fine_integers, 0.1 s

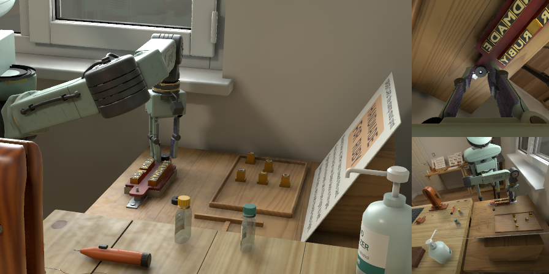R 557 147 45, 0 0 -100, -92 -40 0, 32. Base. Camera 635 -1395 585, 1 95 -31, 100 0 4
55718,14651,4477,-26306,17154,-46,3196,0,0,0

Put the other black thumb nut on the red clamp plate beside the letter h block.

55713,14648,4523,-26326,17128,-58,3468,-3,10,4
